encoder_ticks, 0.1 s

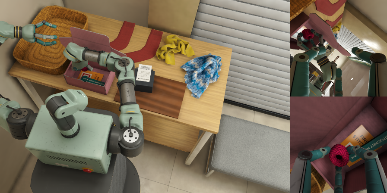R joints 85 -11 -94 71 -143 99 46, 543 157 886, 33 2 -94, -93 -14 -33, 47, tips 0 -32 146, 27 16 145, -27 15 146. L joints 68 64 -58 80 -57 74 -22, 571 294 1084, 32 -90 -29, 91 21 36, 77, tips 0 47 146, 40 -23 147, -40 -23 147. Torso joints 342. Base. Camera -284 -287 2128, 49 5 -87, 16 -99 4
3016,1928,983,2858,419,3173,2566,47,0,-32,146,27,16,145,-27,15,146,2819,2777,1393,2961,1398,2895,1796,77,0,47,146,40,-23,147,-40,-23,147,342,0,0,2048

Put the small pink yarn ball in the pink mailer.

2971,1925,959,2840,400,3129,2587,32,0,-26,144,20,12,143,-20,11,143,2818,2777,1394,2961,1399,2894,1795,77,0,46,147,40,-23,147,-40,-23,147,342,0,0,2048
